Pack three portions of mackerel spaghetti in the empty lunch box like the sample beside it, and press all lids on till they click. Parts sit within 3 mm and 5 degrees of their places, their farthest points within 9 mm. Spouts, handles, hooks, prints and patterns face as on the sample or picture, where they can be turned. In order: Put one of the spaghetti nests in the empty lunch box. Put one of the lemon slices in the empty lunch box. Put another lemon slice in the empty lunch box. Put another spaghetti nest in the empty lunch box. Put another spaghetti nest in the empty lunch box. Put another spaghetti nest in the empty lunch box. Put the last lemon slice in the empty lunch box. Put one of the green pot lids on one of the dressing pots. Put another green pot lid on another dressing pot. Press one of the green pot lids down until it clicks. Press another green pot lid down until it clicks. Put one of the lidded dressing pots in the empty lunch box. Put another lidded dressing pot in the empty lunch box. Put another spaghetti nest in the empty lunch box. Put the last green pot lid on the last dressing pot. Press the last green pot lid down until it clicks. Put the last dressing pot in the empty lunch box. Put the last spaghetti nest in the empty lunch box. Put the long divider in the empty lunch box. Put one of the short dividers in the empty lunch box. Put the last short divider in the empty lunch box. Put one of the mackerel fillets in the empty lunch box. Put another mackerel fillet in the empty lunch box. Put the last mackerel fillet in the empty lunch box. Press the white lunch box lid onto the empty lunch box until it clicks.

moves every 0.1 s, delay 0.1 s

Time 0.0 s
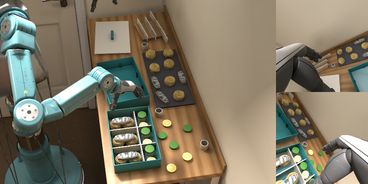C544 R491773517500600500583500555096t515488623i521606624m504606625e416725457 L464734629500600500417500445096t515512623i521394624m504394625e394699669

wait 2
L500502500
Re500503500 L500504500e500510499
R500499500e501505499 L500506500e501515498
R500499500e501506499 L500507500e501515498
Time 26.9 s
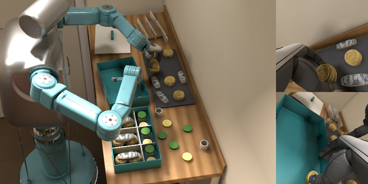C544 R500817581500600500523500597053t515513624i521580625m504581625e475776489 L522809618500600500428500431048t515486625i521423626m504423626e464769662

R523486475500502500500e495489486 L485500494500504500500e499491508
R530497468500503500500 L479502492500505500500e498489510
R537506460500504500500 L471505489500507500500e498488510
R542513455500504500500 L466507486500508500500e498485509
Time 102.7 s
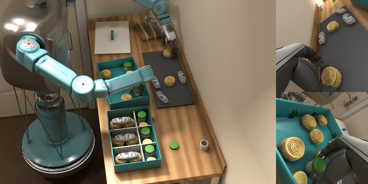C544 R503827590517598511447500585035t515522624i522571625m504571625e446778540 L544824665500600500447500585067t515494624i521413625m504413625e471766721

L500506500
L500506500
L500506500
L500505500
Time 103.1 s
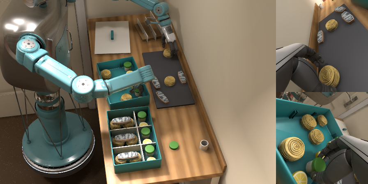C544 R503827590517598511447500585035t515522624i522571625m504571625e446778540 L544827665500600500447500585067t515494624i521413625m504413625e471767720

L501505500
L500505500
L500506500
L500506501
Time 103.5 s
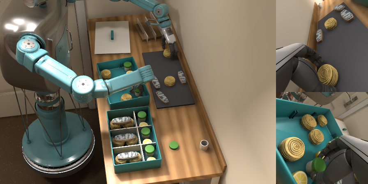C544 R503827590517598511447500585035t515522624i522571625m504571625e446778540 L544829665500600500447500585067t515494624i521413625m504413625e471769720

L500506500
L500503500
hold
hold
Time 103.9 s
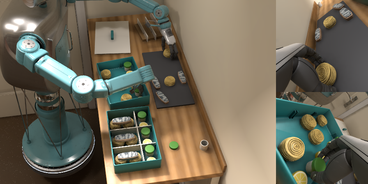C544 R503827590517598511447500585035t515522624i522571625m504571625e446778540 L544831665500600500447500585067t515494624i521413625m504413625e471770720

R500501500t501508499i499496500m500497500 Lt500495500i500504500m500503500
Rt500502500i500499500m500499500 Lt500490500i500510500m500509500
R500501500t500499500i500501500m500501500 Lt500488500i500512500m500512500
R500501500t500498500 Lt500496500i500503500m500501500
Rt500498500i500502500m500502500 Lt500493500i500503500m500500499
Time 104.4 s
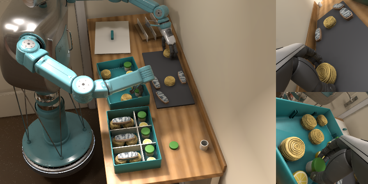C544 R503828590517598511447500585037t515521624i521572625m504572625e446778540 L544831665500600500447500585052t515487624i521420625m504420625e471770720

R500498500t500498500i500503500m500503500 Lt500489499i500505500m500500499
R499488499500501500500t500494500i500506500m500506500 Lt500490499
R498477497m500506500e498487492 Lt501490499i500508499m500504500
R494472491499503500500i500504500e493484485 Li500509499m500505500
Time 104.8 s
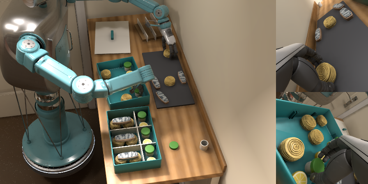C544 R502826590517598511448500585043t515518624i521575625m504575625e445777539 L544831665500600500447500585049t515484624i521420625m504419625e471770720

R489472484499506501500 L499499500
R483477474499510502500 L496492498501499500500t501490499
R477485465499512503500 L492484495501498500500
R470493456499515503500 L481480488500497500500e496478516
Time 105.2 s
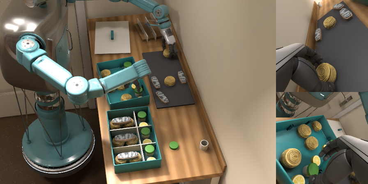C544 R498815583517598508455501589051t515514624i522579625m504580625e440772531 L543830665500600500447500585048t515484624i521422625m504421625e471769721

R466499449499518504500 L469480482500495500500
R464501446500519504500e447494463 L458481477500493500500
R464502446500520504500e444491468 L452483473499492500500
R464502446500520505500 L448485471499491501500
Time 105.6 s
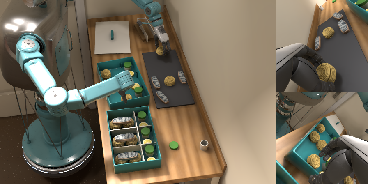C544 R484813562514599503479500598051t515514624i522579625m504580625e420770514 L531821658501600501441500581048t515484624i521422625m504421625e469758728

R464503446500519505500 L447485470500491501500
R465502445500519504500 L447486470500491501500
R465502445500519504500 L448486470499491501500
R465502447500519505500 L449486470499491501500
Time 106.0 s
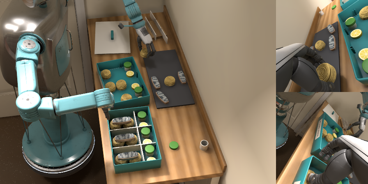C544 R469814539508600500509500600051t515514624i522579625m504580625e396766505 L509815645501600501431500572048t515484624i521422625m504421625e468748729

R466502448501518504500 L451487472500492501500
R470502453501516503500 L457493475500493501500
R475501461500514503500 L464500479500494501500e507495475
R482501471500511503500 L472509483500495501500e507501476
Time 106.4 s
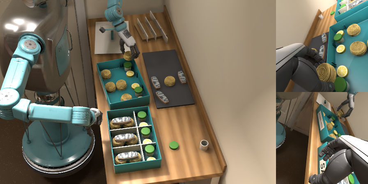C544 R454815517503600500535499594051t515514624i522579625m504580625e379760504 L488810633500600500423500564048t515484624i521422625m504421625e470745721

R487501480501507502500 L478518488500496501500e506507477
R493500489500504501500 L485525492500497500500
L491531495
L496529497
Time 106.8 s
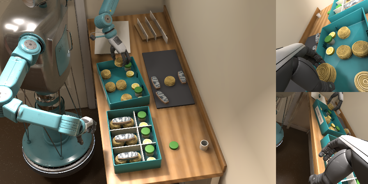C544 R448815507500600500546500589051t515514624i522579625m504580625e373758504 L478817628500600500419500559048t515484624i521422625m504421625e473747711

L499521499
L499511500
hold
hold
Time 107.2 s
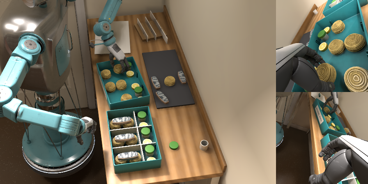C544 R448815507500600500546500589051t515514624i522579625m504580625e373758504 L477826627500600500419500559048t515484624i521422625m504421625e474754709

L501500501
L500501501
L497506500
L494512499499499500500
